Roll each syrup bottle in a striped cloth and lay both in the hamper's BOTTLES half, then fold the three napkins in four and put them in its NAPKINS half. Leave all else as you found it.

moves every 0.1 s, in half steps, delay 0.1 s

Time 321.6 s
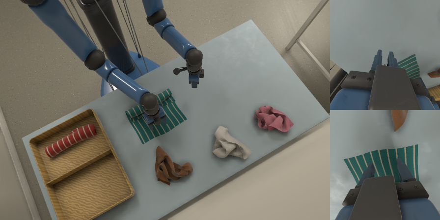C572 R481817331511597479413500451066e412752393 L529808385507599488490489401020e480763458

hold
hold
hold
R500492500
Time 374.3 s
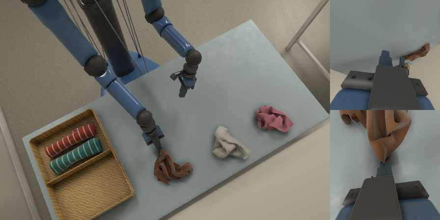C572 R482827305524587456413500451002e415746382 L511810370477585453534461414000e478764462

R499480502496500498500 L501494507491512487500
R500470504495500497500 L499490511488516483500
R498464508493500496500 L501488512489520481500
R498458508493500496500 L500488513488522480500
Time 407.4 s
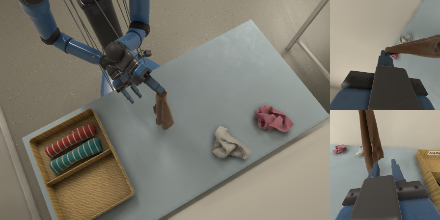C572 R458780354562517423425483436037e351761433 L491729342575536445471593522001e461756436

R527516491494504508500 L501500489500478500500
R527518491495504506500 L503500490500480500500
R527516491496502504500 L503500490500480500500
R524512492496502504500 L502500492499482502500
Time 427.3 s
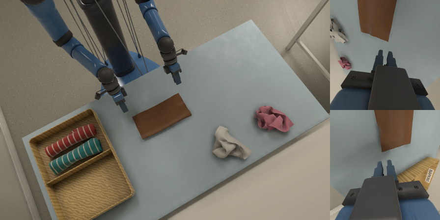C572 R439812352523587457539451422015e366764430 L508812390525586456454550573014e463763490

R537486503513522497500 L530486493495478511500
R546482503513524496500 L537482494494476513500
R552482504514526494500 L542478492494476513500
R556480504514528494500 L545476491491474513500
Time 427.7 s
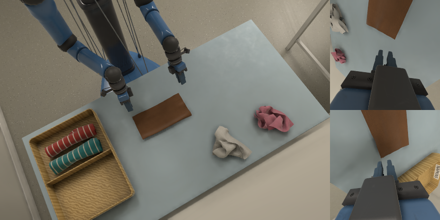C572 R446809353520590461525457414015e372765424 L514809389525587456441549564014e463764486

R558478505516530495500 L547476492491472513500
R560478506516530495500 L548476493493470514500
R562480506516532495500 L550476489493470514500
R563482507516532495500 L550476489493472514500
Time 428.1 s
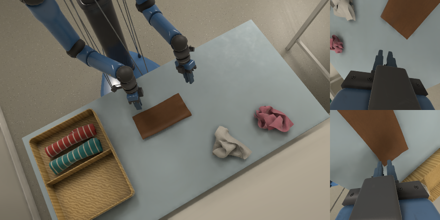C572 R459805354515593467503466406015e384764416 L524803387525586456424546547014e466765479

R562484506516530495500 L547476490493472514500
R559486507516530495500 L545478491491472513500
R556490508516528495503 L542480492491472513505
R553494511513528496500 L540480491493472514500
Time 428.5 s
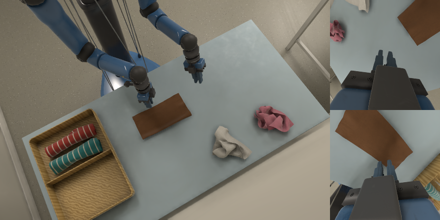C572 R474801356511597477476480405015e401760407 L536798385525586456410538523014e473765470

R551498510510530498505 L538480490493474514510
R555500512509532500500 L539480488491474513500
R558500514511534501500 L544482489491472513505
R558500514511534501500 L544482489493470514500
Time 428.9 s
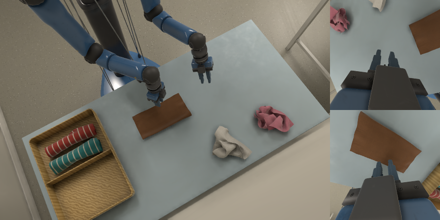C572 R484801358508598482457487411020e409757404 L544794383524586456405529505024e477764466

R558500514511534501505 L542482488493470514505
R558498514512534499500 L542480488493472514500
R557498515512534499500 L539482488493472514505
R554500514511532501500 L538482490491472513500
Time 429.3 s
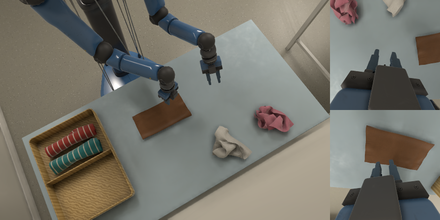C572 R498801361503599489435493424025e423749400 L553791380525587456403518482034e484762460

R549500514509530500505 L535484488492474512505
R543498513509528500500 L531486491494476513500
R538498510507524499500 L528488494495478511505
R529498508507522499500 L521490493494482508500
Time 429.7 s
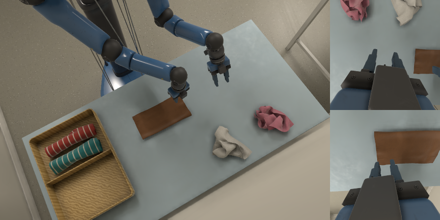C572 R508801364500600496419498441030e434739397 L561787378525587456408507461044e490760455

R523498507506518501500 L514492494495486506500
R512498504503510499500 L508494497497492505500
R504498502501504498503
hold
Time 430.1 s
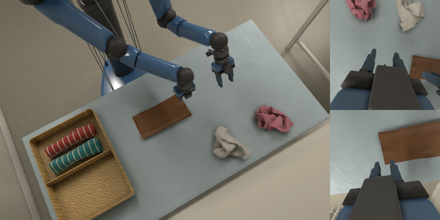C572 R514801365500600500412500452030e440733395 L565786377525586456412500452049e493759453

hold
R498500499
hold
hold
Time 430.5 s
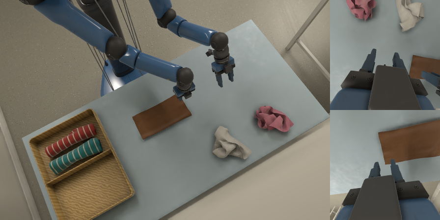C572 R514801365500600500412500453033e440733395 L565786377524586456412500452049e493759453

hold
R500504500 L500504500
R500516500e500516500 L499516502e497516501
R500530500e500534500 L499532502e500534500
R500544500e500542500 L500544500e497544501
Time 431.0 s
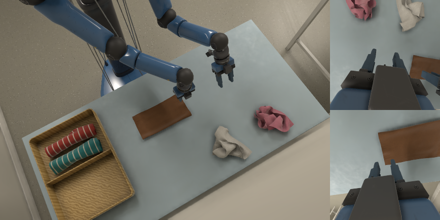C572 R514804365500600500412500453033e440736395 L565788377525586456412500452049e493763453

R500552500e503540499 L501552498e497542501
R500546500e502540501 L500546500e497542501
R500540500e500540500 L500540500e498542499
R500538500e500540500 L500538500e500540500
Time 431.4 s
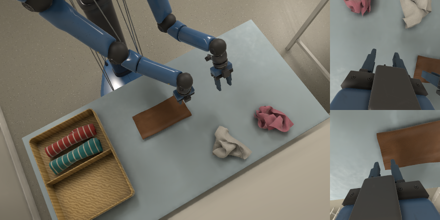C572 R514813365500600500412500453033e440743395 L565798377524587456412500452049e493770453

R499538502e500540500 L497538501e500540500
R500530500e499540502 L500532500e500540500
R500518500e499536502 L500520500e502532496
R500506500 L500504500
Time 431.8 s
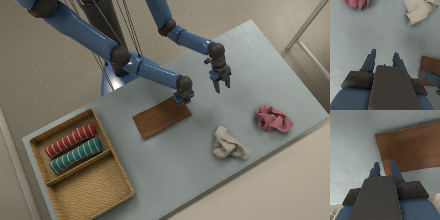C572 R514821365500600500412500453033e440752395 L565806377524586456412500452049e493778453

hold
hold
hold
hold
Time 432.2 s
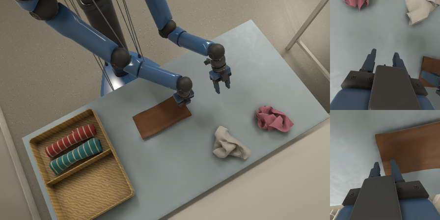C572 R514822365500600500412500453033e440754395 L565807377525586456412500452049e493780453

R499510497498500504500
R497518496497500505500
R497522496497500505500
R496522498497500505500
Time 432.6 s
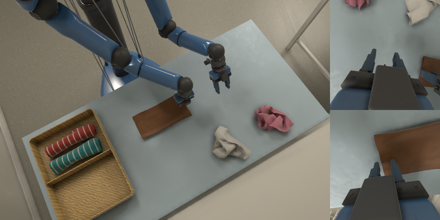C572 R513824365498600499412498453033e441752395 L565807377524586456412500452049e493780453

R498516499
R500512500
R500508500
R500506500
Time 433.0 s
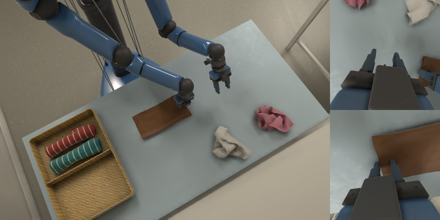C572 R513828364496600498412495453033e444749394 L565807377524586456412500452049e493780453

R500508500
R500504500500500500497
R500504500500500500490
R500504500500500500497
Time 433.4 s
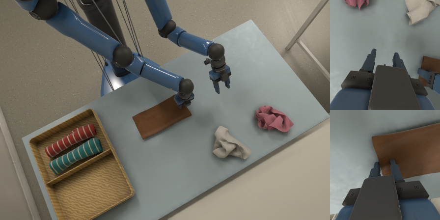C572 R513829364496600498412495453033e444748394 L565807377525586456412500452049e493780453

R500504500500500500490
R498504499500500500509
hold
hold
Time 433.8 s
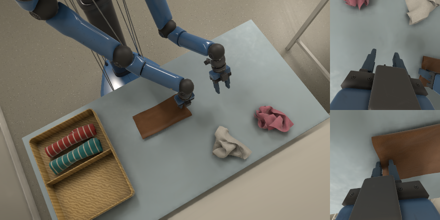C572 R513829364496600498412496452023e444748394 L565807377524586456412500452049e493780453

hold
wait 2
R501504503500500500496
hold
hold
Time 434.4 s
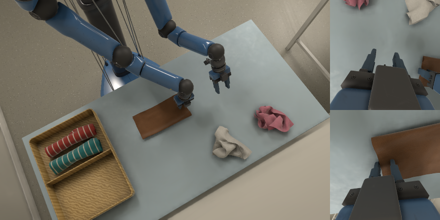C572 R513829364496600498412496453031e444748394 L565807377525586456412500452049e493780453

hold
hold
hold
R497504501500500500492
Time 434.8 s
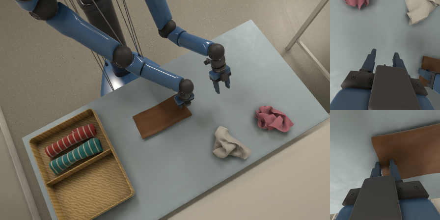C572 R513829364496600498412496452027e444748394 L565807377525586456412500452049e493780453

hold
R494504499500500500495
hold
R493504496499500502494
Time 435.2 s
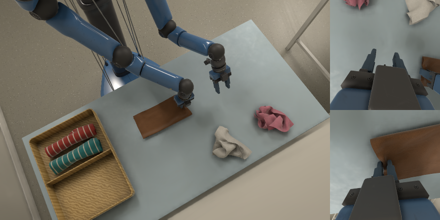C572 R513829364496600498412496452016e444749394 L565807377525586456412500452049e493780453

R493504496
R495504497500500500496
R495504497
R493504496502500501495
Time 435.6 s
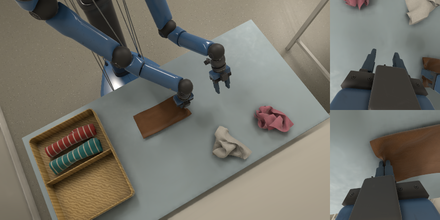C572 R512829364496600497412495452004e443750394 L565807377525586456412500452049e493780453

R493504496
R495504497500500500500
R492504498
R492504498
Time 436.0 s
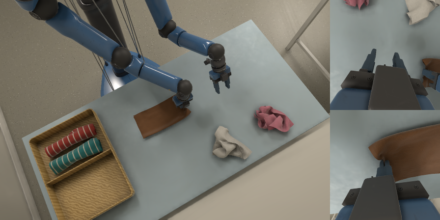C572 R511829363496600498412496452003e442751394 L565807377524586456412500452049e493780453

hold
hold
hold
R496494498501500498500
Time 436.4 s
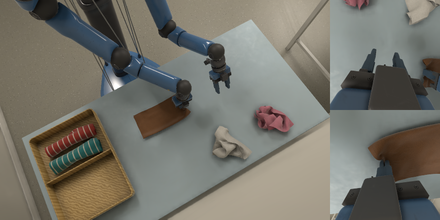C572 R511829363496600498412496452003e441752394 L565807377525586456412500452049e493780453

R493482496502500496500
R491468496504500496500
R489462495504500496500
R484462492504500493500
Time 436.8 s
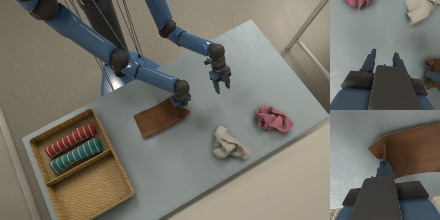C572 R509823362500600500412500452003e436757394 L565807377524586456412500452049e493780453

R479464492504500491500
R477464488505500489500
R471464486507500490500
R470468485507500490500
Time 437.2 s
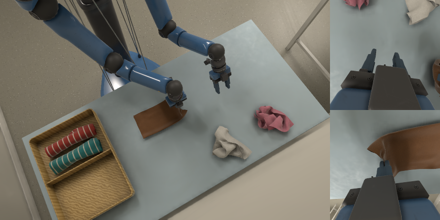C572 R505816360507600503412507452003e431762394 L565807377524586456412500452049e493780453

R470472485507500490500
R468476484505500489500
R465480480505502489500
R461484480507502490500
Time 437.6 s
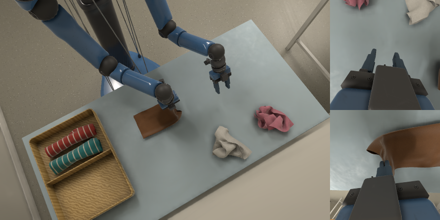C572 R497810355516598508413518453003e421768392 L565807377524586456412500452049e493780453

R461484480507502490500
R462486481507500490500
R465488480505500489500
R472490484504502491500
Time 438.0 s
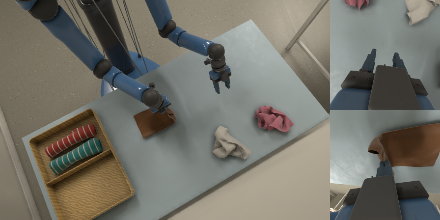C572 R489807352522597513415526455003e416771391 L565807377524586456412500452049e493780453

R480494490505502494500
R489496495
R496498498
hold
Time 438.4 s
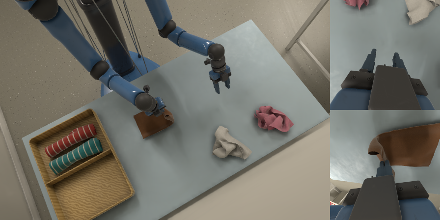C572 R486806349526595515415530457003e412773390 L565807377524586456412500452049e493780453

hold
R498500499499500497500
R491502496501500494500
R484506492504500491500
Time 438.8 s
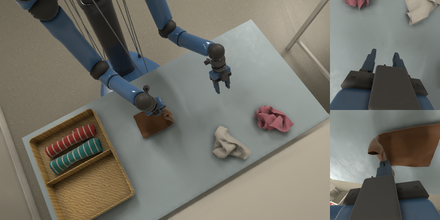C572 R485806349528595515416531456003e412773390 L565807377524586456412500452049e493780453

R474512489506500487500
R466514483507502486500
R462516481508502484500
R461516480506502483500
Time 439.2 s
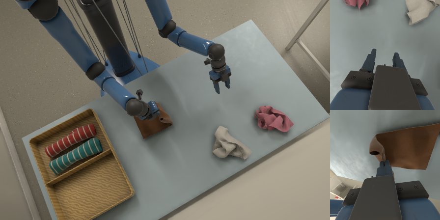C572 R478809346538590520419543459003e404776391 L565807377524586456412500452049e493780453

R460518482506502483500
R462518483508502484500
R466522483507502486500
R470524485507500486500
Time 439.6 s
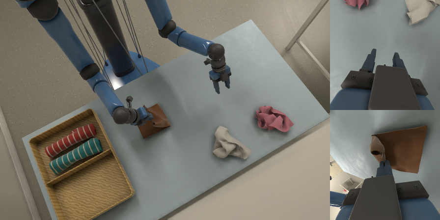C572 R470813342549584524425555463003e396779392 L565807377524586456412500452049e493780453

R471526486508500484500
R471526486508502484500
R472524488505502485500
R476522490505502487500
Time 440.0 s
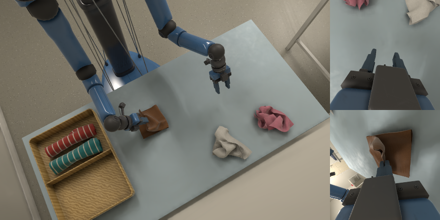C572 R465818339558577528431564467003e392780392 L565807377524586456412500452049e493780453

R481520493505502489500
R487518494504500493500
R491518496503500495500
R491516496503500495500
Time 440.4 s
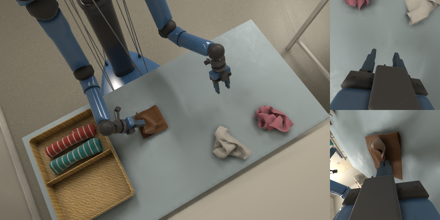C572 R461823337564571530436571470003e389780392 L565807377524586456412500452049e493780453

R493512496503500495500
R495508497502500496500
hold
hold
